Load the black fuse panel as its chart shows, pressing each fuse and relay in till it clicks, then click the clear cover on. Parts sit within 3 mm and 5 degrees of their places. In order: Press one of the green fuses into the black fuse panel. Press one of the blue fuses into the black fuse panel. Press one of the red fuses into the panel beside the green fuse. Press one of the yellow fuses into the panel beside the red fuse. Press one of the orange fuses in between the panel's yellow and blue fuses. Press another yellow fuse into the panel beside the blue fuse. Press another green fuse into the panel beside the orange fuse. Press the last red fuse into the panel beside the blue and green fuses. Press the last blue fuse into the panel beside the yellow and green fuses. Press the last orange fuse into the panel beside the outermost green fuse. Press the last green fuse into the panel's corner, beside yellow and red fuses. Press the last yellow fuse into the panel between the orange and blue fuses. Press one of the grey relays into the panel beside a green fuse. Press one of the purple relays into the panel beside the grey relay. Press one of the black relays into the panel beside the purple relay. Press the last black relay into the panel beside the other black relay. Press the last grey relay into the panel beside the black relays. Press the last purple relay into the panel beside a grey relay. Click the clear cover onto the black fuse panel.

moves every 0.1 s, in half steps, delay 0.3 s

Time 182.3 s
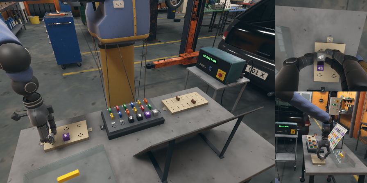C535 R405639364500600500463500593019t500479675i515521677m485521678e333505430

R607488532503500501500e563492455
R605494531
R605494533
R604498535
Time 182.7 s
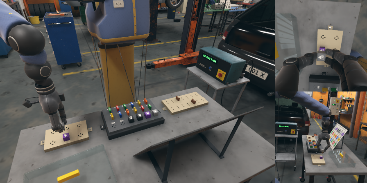C535 R421628369500600500463500593019t500479675i515521677m485521678e339500426

R606498535e577498458
R608496534502500499500
R605496533
R606498535
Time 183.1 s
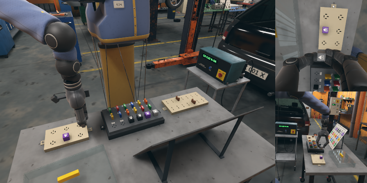C535 R442628376499600501463499593019t500479675i515521677m485521678e353500417

R598498532e582504469
R593498530502500499500
R573506526
R556514521
